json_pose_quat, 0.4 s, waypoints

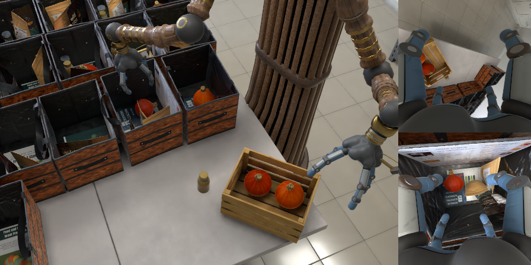R 517 -398 300, -15 20 -97, 91 40 -6, 138, tips 0 -79 179, 79 0 179, 0 79 179, -79 0 179. L 402 640 565, 54 -3 -84, 50 82 29, 195, tips 0 110 179, 110 0 179, 0 -110 179, -110 0 179. Camera 1239 923 1793, -39 -47 -79, -77 64 1
{"right": {"position": [0.517, -0.398, 0.300], "rotation": [0.119, -0.545, -0.829, -0.043], "gripper": 0.138, "thumb": [0.000, -0.079, 0.179], "index": [0.079, 0.000, 0.179], "middle": [0.000, 0.079, 0.179], "ring": [-0.079, 0.000, 0.179]}, "left": {"position": [0.402, 0.640, 0.565], "rotation": [0.274, 0.294, 0.913, 0.072], "gripper": 0.195, "thumb": [0.000, 0.110, 0.179], "index": [0.110, 0.000, 0.179], "middle": [0.000, -0.110, 0.179], "ring": [-0.110, 0.000, 0.179]}}

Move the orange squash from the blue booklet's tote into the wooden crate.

{"right": {"position": [0.517, -0.398, 0.206], "thumb": [0.000, -0.078, 0.179]}, "left": {"position": [0.402, 0.640, 0.472]}}
